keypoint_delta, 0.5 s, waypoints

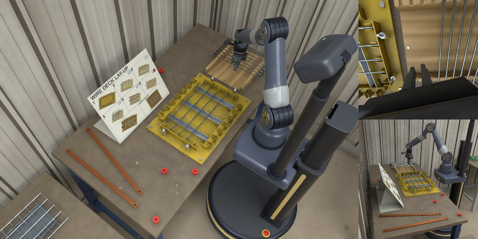R 323 1271 1268, -1 100 -1, 40 1 92, 16. Base. Camera 2220, 0 81 58, 100 0 0

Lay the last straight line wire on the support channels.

R535512563495500507509500499 B500500500
